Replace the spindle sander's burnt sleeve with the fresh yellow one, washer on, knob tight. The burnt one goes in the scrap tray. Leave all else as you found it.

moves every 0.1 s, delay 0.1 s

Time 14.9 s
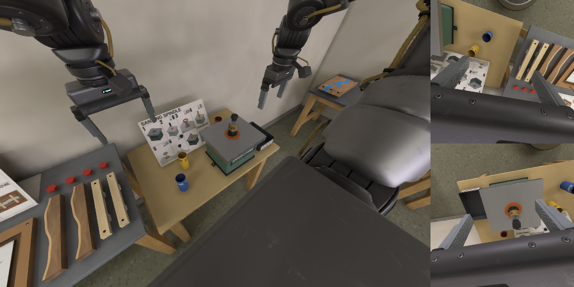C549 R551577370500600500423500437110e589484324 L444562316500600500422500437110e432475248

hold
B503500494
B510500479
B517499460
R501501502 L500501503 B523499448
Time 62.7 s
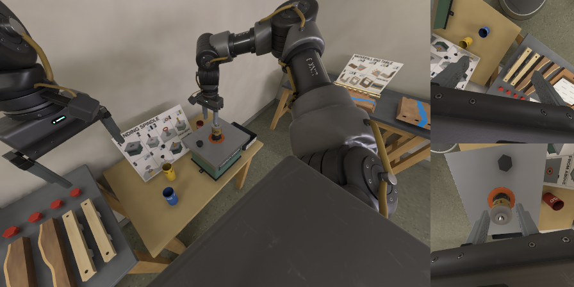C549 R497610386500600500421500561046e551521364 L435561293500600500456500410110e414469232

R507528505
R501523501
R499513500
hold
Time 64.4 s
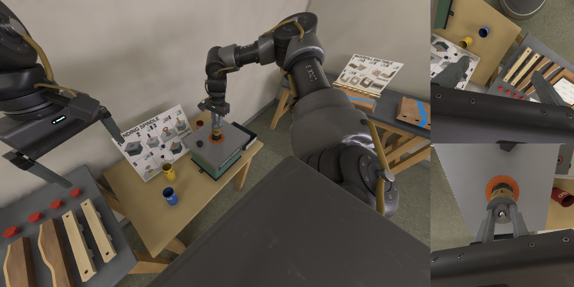C549 R501617388500600500421500561027e553525365 L435562293500600500456500410110e414469232

R500468477
R499481459e511485494
R499497448
R500509445
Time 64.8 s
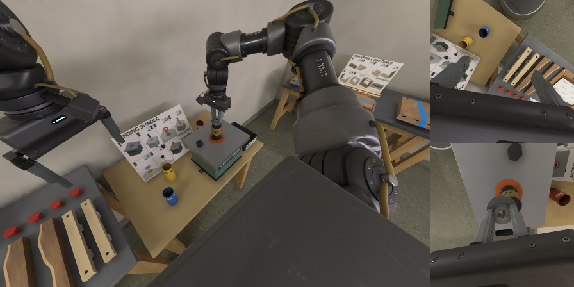C549 R500608376500600501421500561027e556519363 L435562293500600500456500410110e414470232

R500524457
R499541476
R499553491
R500556498
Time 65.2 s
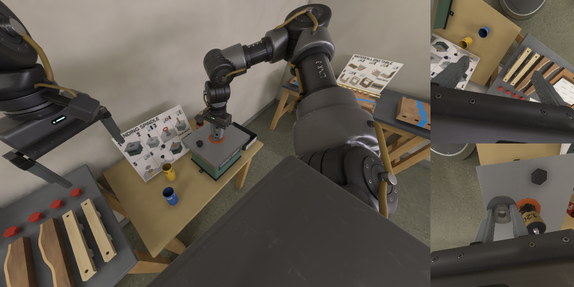C549 R500623362501600500421501561027e554528366 L435562293500600500456500410110e414470232

R500550499e494537508
R500539499
R500527499
R500517500
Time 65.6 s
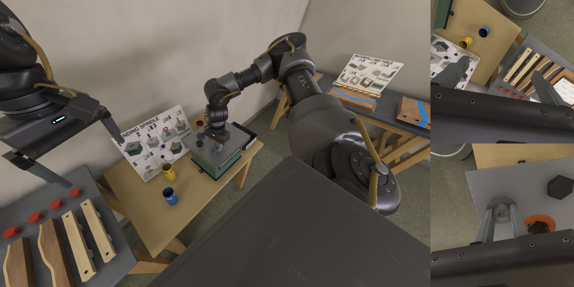C549 R500639361500600500421500561027e551540368 L435561293500600500456500410110e414469232

R500510500
R500504500
hold
hold
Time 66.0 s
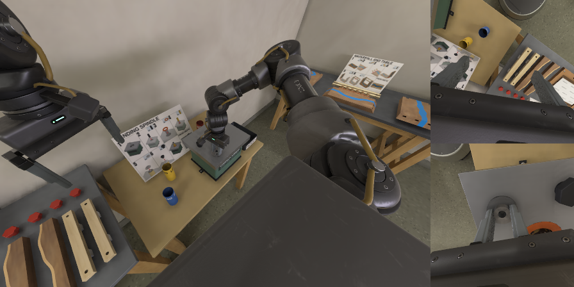C549 R500643361500600500421500561027e551541368 L435561293500600500456500410110e414469232

R500501500500500500540
R500501500500499500540
R500501500500499501540
R500500500500500501537
hold
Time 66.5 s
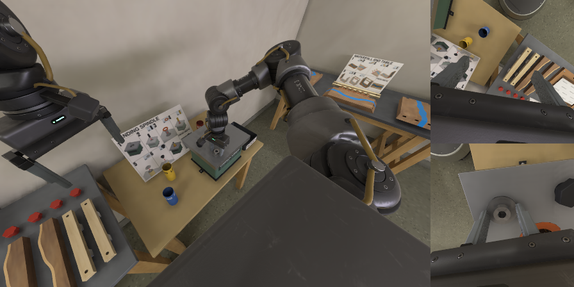C549 R500643361499600500421500561061e551542368 L435561293500600500456500410110e414469232

hold
hold
hold
R500496499
R500490500
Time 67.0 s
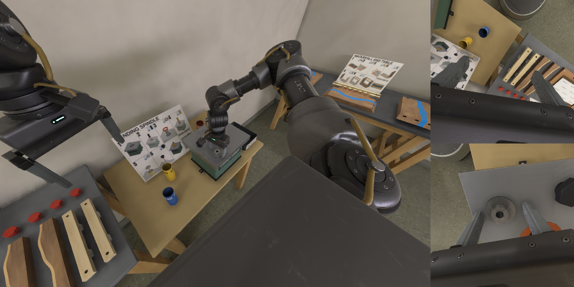C549 R500642361500600500421500561070e552541368 L435561293500600500456500410110e414469232

R500478500
R500464500
R500452499
R500445499
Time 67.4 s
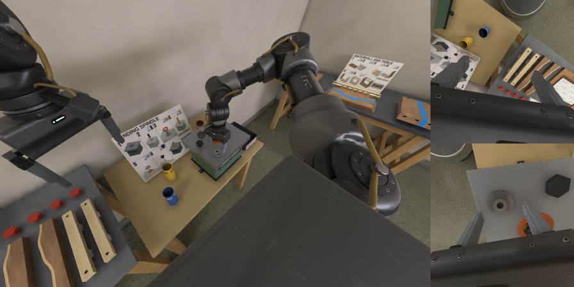C549 R500626361499600500421499561070e555534367 L435561293500600500456500410110e414469232

R500447507e509468492
R500453520e507472492
R500467536e502481494
R500484549
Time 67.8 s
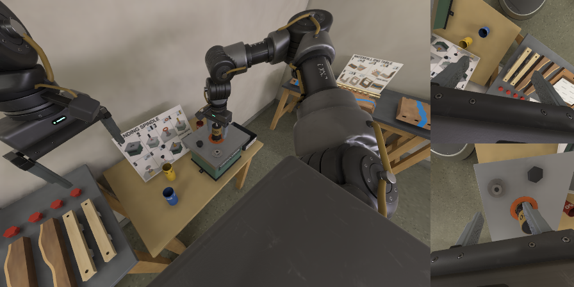C549 R500610369499600500421499561070e558523364 L435562293500600500456500410110e414470233

R500504552
R500522547
R500535532
R500542515
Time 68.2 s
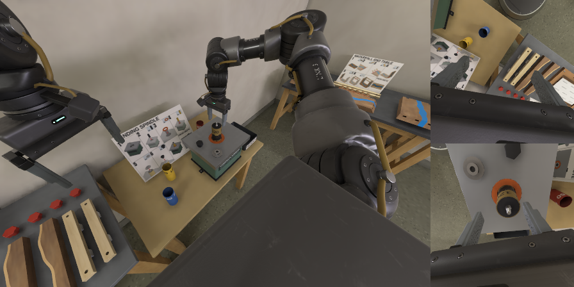C549 R500617387500600499421500561070e554527365 L435561293500600500456500410110e414469232

R500539504
R500528500
R500515499501500500500
R500506499
